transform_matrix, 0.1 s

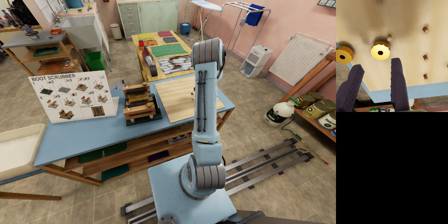R 503 -299 66, 0 0 -100, 100 0 0, 41. Base. Head -19 52. Camera 11 160 665, 59 -20 -78, -32 -95 0
matrix: -0.001 1.000 0.001 0.503 1.000 0.001 -0.003 -0.299 -0.003 0.001 -1.000 0.066; gripper: 0.041
base: 0.000 0.000 0.000
head: -0.328 0.901

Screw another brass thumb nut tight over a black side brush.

matrix: 0.002 1.000 0.000 0.503 1.000 -0.002 -0.003 -0.299 -0.003 0.000 -1.000 0.054
